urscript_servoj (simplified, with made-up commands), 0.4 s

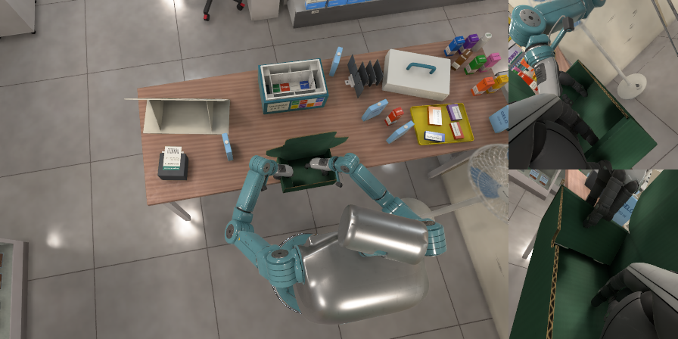R joints 28 14 -35 99 35 -71 -18, 461 -39 796, 1 1 -100, 56 83 2, 49, tips 15 1 124, 15 86 125, 6 44 72. L joints 37 26 -30 97 68 -88 -54, 444 123 846, 1 0 -100, 2 100 0, 10, tips 15 -32 123, 15 -70 125, 7 -44 71. Torso joints 302. Base. Camera 71 331 2278, 29 -6 -96, -19 -98 0
right: servoj([0.4890, 0.2391, -0.6135, 1.7238, 0.6155, -1.2428, -0.3186])
right: rq_move(125)
right: set_thumb([0.015, 0.001, 0.124])
right: set_index([0.015, 0.086, 0.125])
right: set_middle([0.006, 0.044, 0.072])
left: servoj([0.6384, 0.4467, -0.5282, 1.6940, 1.1891, -1.5299, -0.9450])
left: rq_move(229)
left: set_thumb([0.015, -0.032, 0.123])
left: set_index([0.015, -0.070, 0.125])
left: set_middle([0.007, -0.044, 0.071])
set_torso([0.302])
set_base([0.000, 0.000, 0.0000])

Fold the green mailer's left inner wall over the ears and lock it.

right: servoj([0.4744, 0.2388, -0.6200, 1.6811, 0.6095, -1.2104, -0.3383])
right: rq_move(135)
right: set_thumb([0.015, 0.005, 0.125])
right: set_index([0.015, 0.088, 0.126])
left: servoj([0.6535, 0.4382, -0.5526, 1.6735, 1.1598, -1.5371, -0.9418])
left: rq_move(236)
left: set_thumb([0.015, -0.031, 0.124])
left: set_index([0.016, -0.063, 0.124])
left: set_middle([0.007, -0.044, 0.070])
set_torso([0.301])
